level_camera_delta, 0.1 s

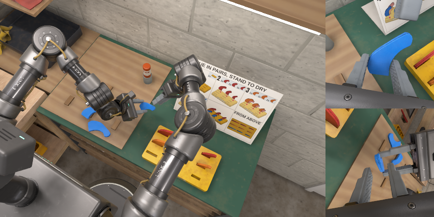R -12 909 480, -68 71 -18, -62 -68 -38, 28. L -83 958 482, 63 68 38, 32 22 -92, 38. Base. Camera 1116, 1 90 44, 100 -1 0

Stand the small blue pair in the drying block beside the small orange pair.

R485518493502503501500 L501500500500500500495 B500500500
